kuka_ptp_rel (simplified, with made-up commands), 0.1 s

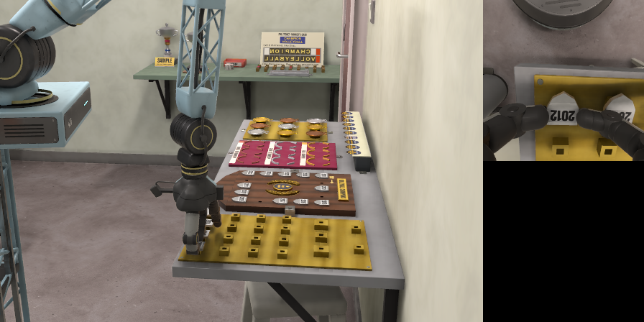R joints 10 49 -3 137 -40 -7 -52, 450 -80 21, 1 4 -100, 18 98 4, 29, tips 0 -28 157, 30 114 165, 0 24 159, -30 115 165. Torso joints 588. Base. Camera 469 -1408 651, 6 95 -30, 100 -7 0

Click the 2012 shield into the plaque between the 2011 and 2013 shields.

PTP_REL {A1 0.25, A2 -0.37, A3 0.25, A4 0.10, A5 -0.11, A6 0.33, A7 0.04}
GRIP(14.7)
SET_index({index_x 0.0, index_y -2.1, index_z 1.6})
